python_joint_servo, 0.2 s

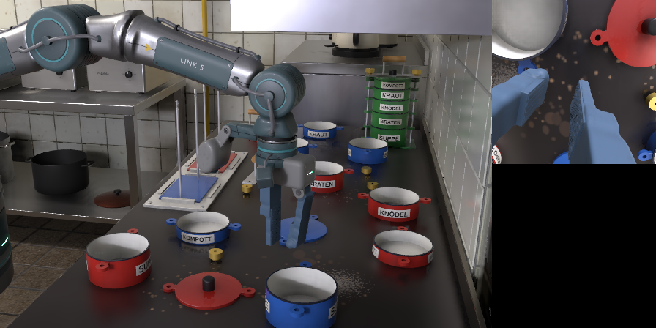R joints 12 66 40 1 73 -74, 778 -150 87, 0 1 -100, -89 46 0, 27. Torso joints 19. Base. Camera 843 -1022 505, -13 94 -32, 99 13 0
arm.servo_j([0.202, 1.159, 0.697, 0.011, 1.279, -1.297])
arm.gripper.move(0.027)
torso.move(0.019)
base.move(0.000, 0.000, 0.000)

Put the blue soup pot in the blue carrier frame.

arm.servo_j([0.202, 1.158, 0.698, 0.011, 1.278, -1.296])
